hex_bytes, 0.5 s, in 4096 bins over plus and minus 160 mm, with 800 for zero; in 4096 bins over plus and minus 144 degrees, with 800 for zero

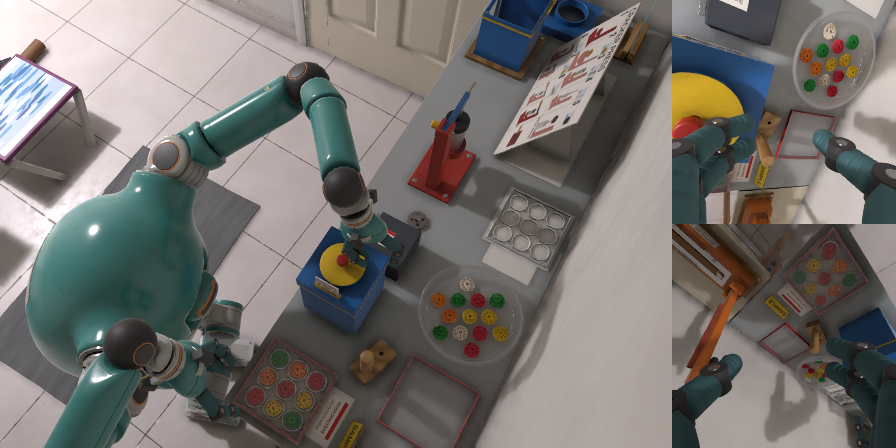R -207 1056 214, 42 90 -7, -27 19 94, 70, tips 0 -44 146, 12 43 146, -12 43 146. L 57 1167 488, 29 94 -18, 91 -33 -27, 48, tips 0 33 146, 12 -32 146, -12 -32 146. Base. Camera 1440, -2 90 44, 100 2 0

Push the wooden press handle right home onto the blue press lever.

80080080080080080071380080080080080080080080080021E85CA768FA83E8399EA800800800800800800800800800800800800
